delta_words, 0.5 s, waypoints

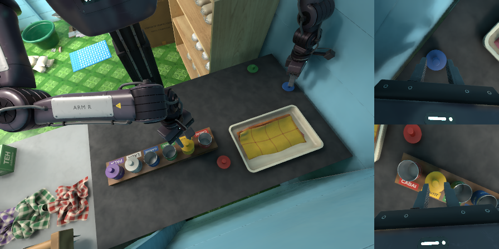R -57 570 201, 18 97 -18, -69 0 -72, 30. L 428 635 497, 21 97 -14, -58 0 -82, 39. Base. Camera 693, -7 91 42, 100 8 0

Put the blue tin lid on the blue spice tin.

R left 76 up 13 away 27 tipaway 1 cw 7 tipleft 1 open 16 L right 0 B500500500
